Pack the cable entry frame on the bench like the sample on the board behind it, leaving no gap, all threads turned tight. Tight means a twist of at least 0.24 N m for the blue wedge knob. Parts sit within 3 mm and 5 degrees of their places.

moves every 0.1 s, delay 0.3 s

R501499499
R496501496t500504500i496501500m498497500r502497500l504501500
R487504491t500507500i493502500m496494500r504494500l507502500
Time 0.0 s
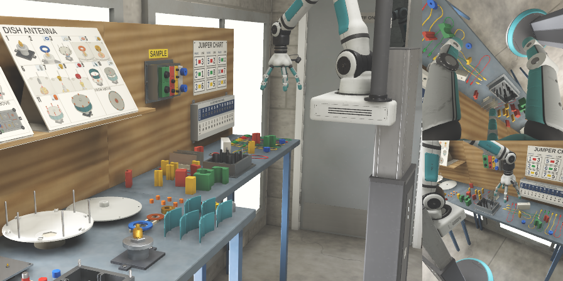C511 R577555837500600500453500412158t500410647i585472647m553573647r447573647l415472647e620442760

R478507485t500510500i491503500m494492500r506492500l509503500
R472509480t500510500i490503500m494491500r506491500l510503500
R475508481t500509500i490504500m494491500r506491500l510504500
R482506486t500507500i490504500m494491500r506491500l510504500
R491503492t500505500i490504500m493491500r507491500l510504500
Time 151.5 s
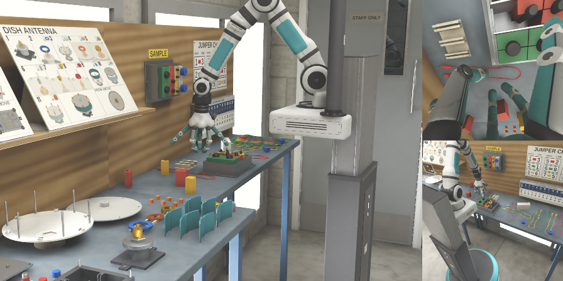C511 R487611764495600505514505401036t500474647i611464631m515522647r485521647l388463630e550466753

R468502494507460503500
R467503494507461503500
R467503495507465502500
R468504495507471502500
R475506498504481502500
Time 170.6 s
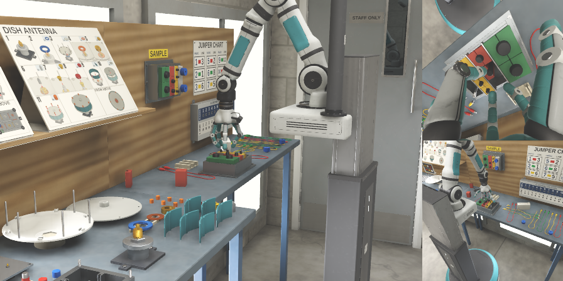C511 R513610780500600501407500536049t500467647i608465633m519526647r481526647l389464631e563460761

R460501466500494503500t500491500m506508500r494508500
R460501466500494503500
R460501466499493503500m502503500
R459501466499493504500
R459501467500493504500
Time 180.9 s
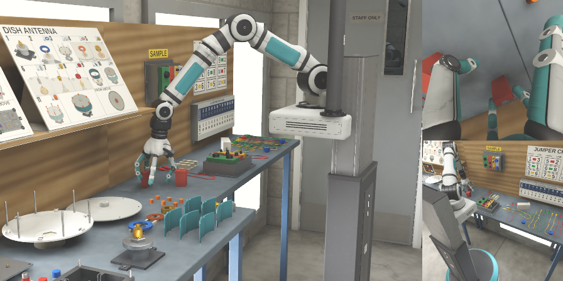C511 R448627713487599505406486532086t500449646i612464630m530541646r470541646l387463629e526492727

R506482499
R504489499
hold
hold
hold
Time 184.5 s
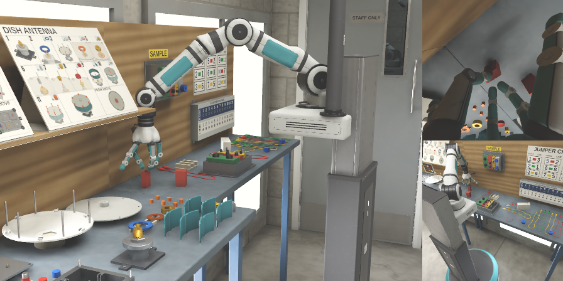C511 R441617715500600500594500465020t500482647i613463629m511514646r489515647l388463629e523496731

R501512501
R501511500t500502500m499499500r501499500
R501507500t500505500m497496500r503496500
R501503500t500505500
Rt500505500m497496500r503496500
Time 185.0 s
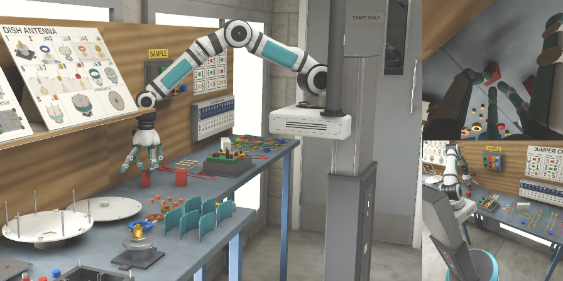C511 R441621715500600500594500465020t500482647i613463629m511514646r489515647l387463629e522498731

hold
Rt500504497i498501502m498498498r502497498l502501502
R502499501i494502505m498497497l505501504
Rt500506497m497495497r503495497l506502505
R501496500i494502505m498496498l506502505
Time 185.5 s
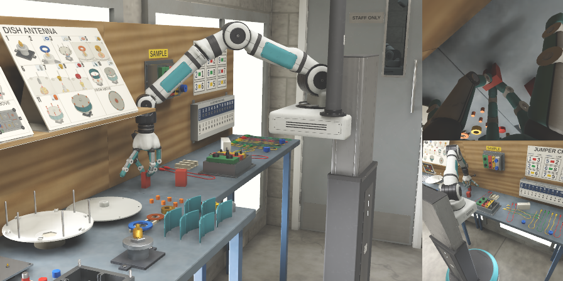C511 R441623715500600500594500465012t500487648i613463629m508511647r492512647l387463629e521499731

R501486500i494502505m498496499l505502504
R502475500i494502505r502496498l505502504
R502464501i494502504l505502504
R502458501l505502504
R504460503i497501502l505502504
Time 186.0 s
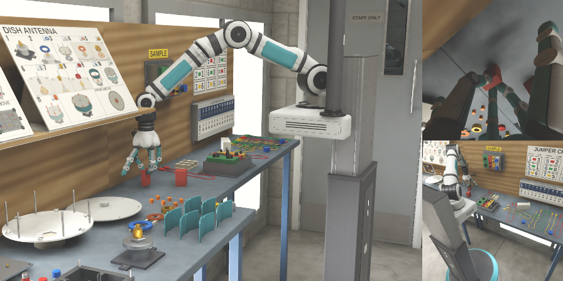C511 R441620715500600500594500465010t500487647i605466636m508511647r493511647l395466635e522498731

R509468507500501500500i497501502l504501503
R519481515500506500500
R528491523500511500500
R536496530499517500500
R542498534499523500500
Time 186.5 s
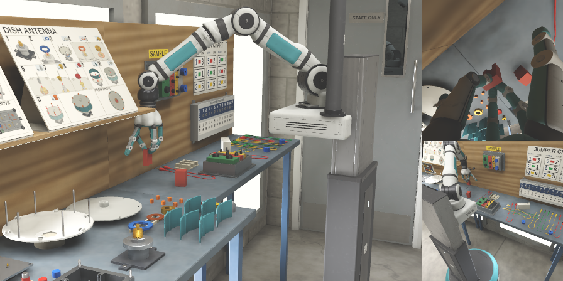C511 R443601718499600500593501463010t500487647i599468640m507511647r493511647l401468640e529486733

R544499536500527499500
R544499536501529499500
R544499536500531500500
R544499535500533500500
R544499536500533499500
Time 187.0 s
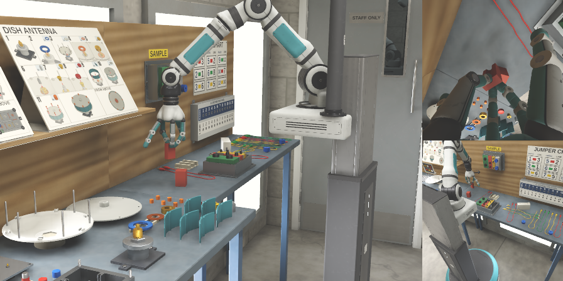C511 R464600735500600500571500429010t500487647i598468641m507511647r493511647l402468641e541473740

R543499536500533499500
R543499536500532499500
R544499536501531499500t500506497m499495497r501496498
R544499536501529499500
R543499535500526500500
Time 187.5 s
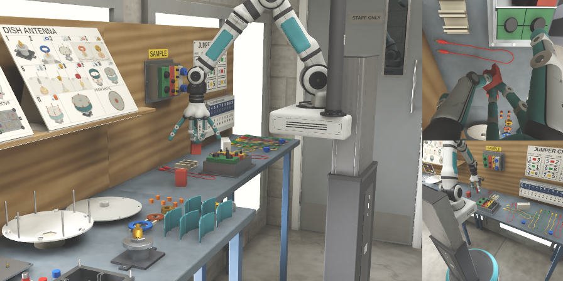C511 R487600755499600499515499401010t500487647i598468641m507511647r493511647l402468641e555462748

R541499533500522500500
R537500530501517499500
R526501521501510499500
R514502511500505500500
R506504504
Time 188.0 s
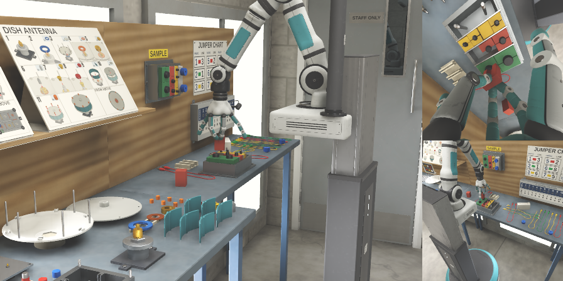C511 R510600774499600499466499406010t500487647i598468641m508510646r492511647l402468641e568457755

R502504502
R501503501
R501502501
R501500500501500500500
hold
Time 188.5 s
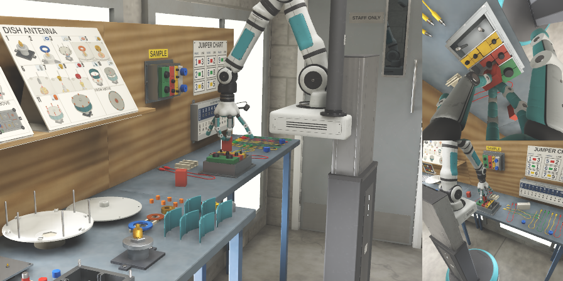C511 R516602778500600499460499409010t500487647i598468641m508510646r492511647l402468641e571456757

R501499500
hold
hold
R501501500502502499500
R501502500504505498500
hold
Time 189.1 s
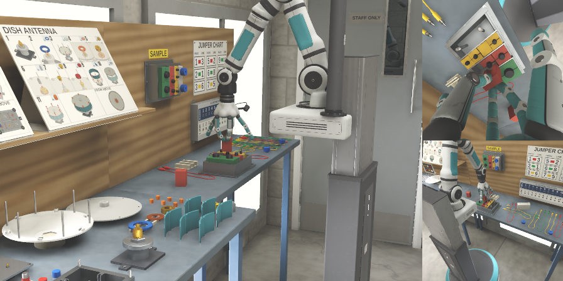C511 R516603778500600500460500409010t500487647i598468641m508510646r492511647l402468641e570456757

R501500500
R501504500
R501508500
R502510501m498496499
R502510501
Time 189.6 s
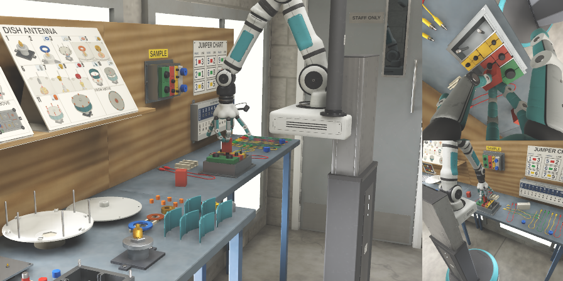C511 R515604778502600504456504410010t500487647i598468641m508510646r492511647l402468641e569457756

R501513500
R501514500
R501514501
R502511501
R502506500
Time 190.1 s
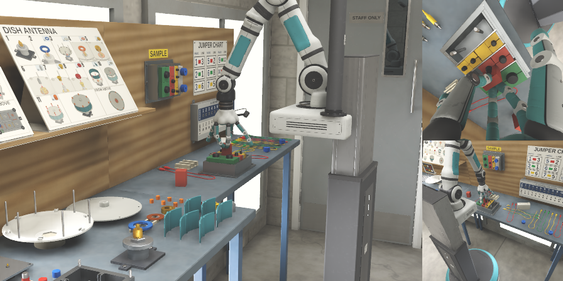C511 R515610778502600504456504410010t500487647i598468641m508510647r492511647l402468641e563459758

hold
hold
hold
R501500501t500503498m499498498r500498499
R501501501t500501500m500499500r500499500
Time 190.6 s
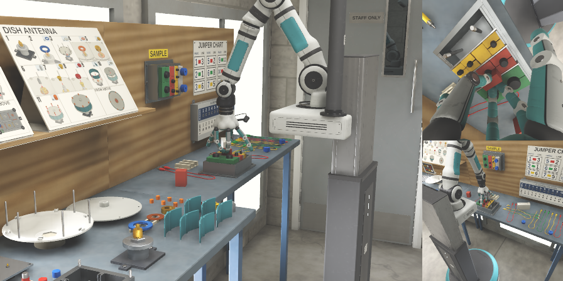C511 R515615778502600504456504410010t500487647i598468641m508510647r492511647l402468641e559462760

Rt500499500m500501500r500501500
Rm501501500r499501500
Rt500498500
R501499500t500498500m501501500r499501500
R501492500t500494501m503503500r497503500
R500486498t500497500m501501500r499501500
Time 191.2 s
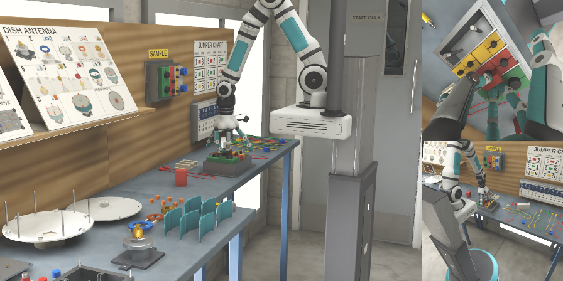C511 R515615778502600504456504410012t500487647i598468641m508512647r492512647l402468641e559462760

R495487491500499500500t500496500i507498495m503503500r497503500l493498495
R488492482500498500500t500495500i511496492m504505500r496505500l489497492
R479497472499495500500t500492500i512496491m506507500r494508500l489496492
R472500464499493500500t500490500i509497493m507509500r493509500l491497493
R469501460499492501500t500489499i506498495m507510500r493510500l495498495
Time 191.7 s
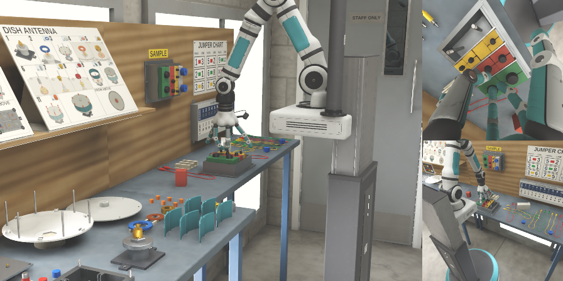C511 R514611776502600504456504410019t500482647i598468640m510514647r490514647l401468640e562460758

R469501459498492501500t500491500m506508500l497499497
R470501459498491501500t500494500
R470501460498490501500
R470501460498490501500
R470501460498491500500l499500499
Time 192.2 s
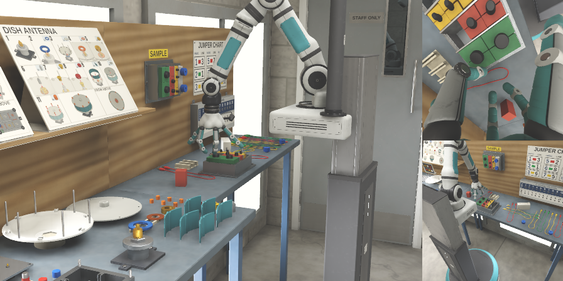C511 R499611757501600503468503405047t500468647i612464630m518525647r482526647l389464631e554463750

R470501459499492500500
R471501461499492501500
R475501467499494501500
R481501475499496501500
R489505484
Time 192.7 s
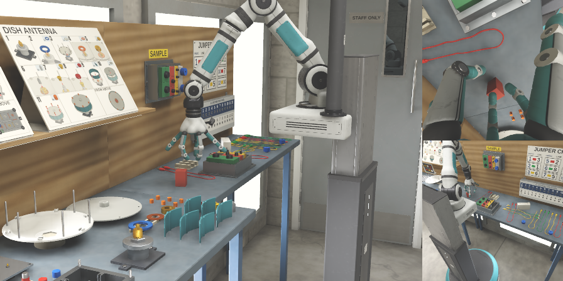C511 R482612734501600501485501401052t500466647i613463629m520527647r480528647l388464629e545470740

R495509492499499501500
R499509497
R501507500
hold
hold
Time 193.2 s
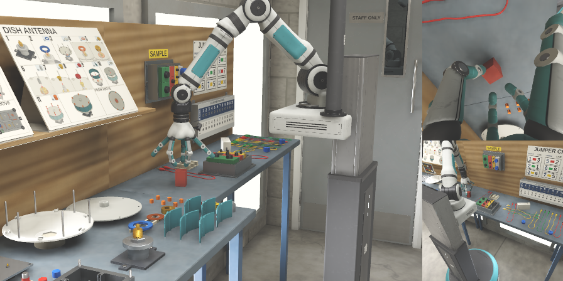C511 R472615722500600500492500400052t500466647i613463629m520527647r480528647l387464629e539475734

hold
R501504501
R501509501500501500500
R501511500
R501510500t500503500m498498500r501498500
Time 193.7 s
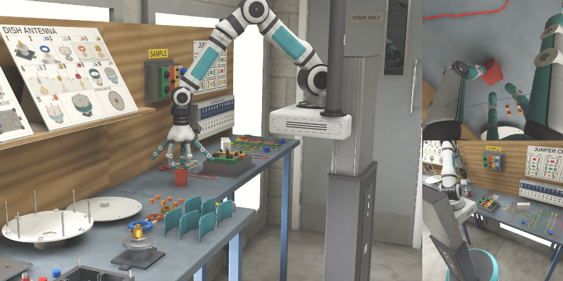C511 R472617721500600500492500400052t500466647i613463629m520527647r480528647l387464629e538477734

R501508500t500506500m496495500r503496500
R501504501
Rt500506500m496495500r503495500
Rt500502499m499498499r501499499
R501499500t500505498i499501501m498496498r502497499l503501503
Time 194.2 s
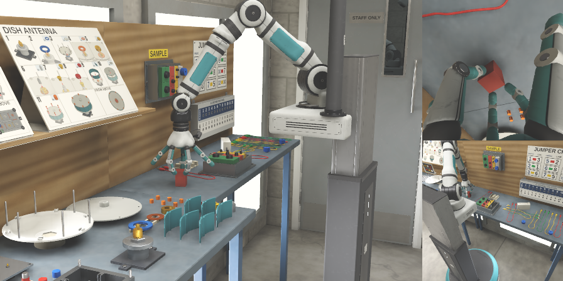C511 R472623721500600500491500400048t500468647i613463629m519526647r481526647l387464629e534480733

Rt500505497i496501504r502497498l506502505
Rt500506498i494502505m497495498r502496499
R501497501i494502505l506502505
R502487501i494502505l506502505
R502474500i494502505l506502504
